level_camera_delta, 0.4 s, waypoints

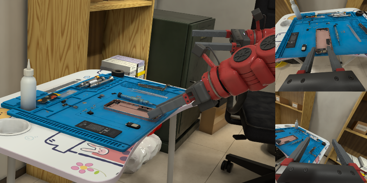R 188 179 1066, -100 7 4, 2 -21 98, 80. L 78 311 821, -73 60 34, 42 0 91, 41. Camera 337, 3 31 95, 100 -10 0

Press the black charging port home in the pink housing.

R500500500 L502500501499500498500
